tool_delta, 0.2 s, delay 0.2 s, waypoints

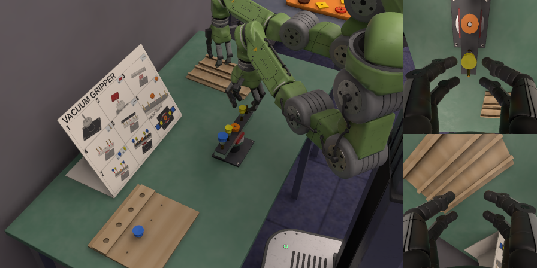R 67 1000 1390, 0 100 0, 38 0 -92, 43, tips 18 -30 146, 18 29 146, -18 30 146, -18 -29 146. L 143 976 1111, 1 100 0, -88 1 47, 37, tips 19 25 146, 18 -27 146, -18 -24 146, -18 25 147. Base. Camera 1130, 0 71 70, 100 0 0

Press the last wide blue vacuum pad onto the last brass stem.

R500500500500500500499t500500500i500500500m500500500r500501500 L513504477500500500497t500500500i500502500m500500501r500501500 B500499500
